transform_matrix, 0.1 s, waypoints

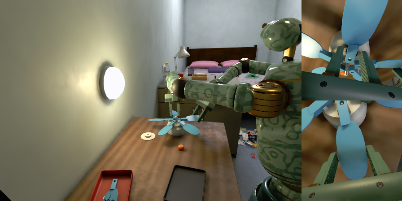R 489 86 849, 23 51 -83, 91 -42 -1, 55. L 582 165 869, -28 24 -93, -66 -75 0, 32. Base. Camera -99 898 1317, 73 -59 -34, -64 -76 -5
right matrix: 0.356 0.907 0.226 0.489 0.750 -0.421 0.511 0.086 0.558 -0.013 -0.830 0.849; gripper: 0.055
left matrix: 0.700 -0.658 -0.276 0.582 -0.614 -0.753 0.237 0.165 -0.364 0.003 -0.931 0.869; gripper: 0.032
base: 0.000 0.000 0.000

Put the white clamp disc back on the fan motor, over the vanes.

right matrix: 0.356 0.907 0.226 0.489 0.750 -0.421 0.511 0.087 0.558 -0.012 -0.830 0.850
left matrix: 0.696 -0.659 -0.285 0.584 -0.615 -0.752 0.237 0.174 -0.371 0.010 -0.929 0.914; gripper: 0.055
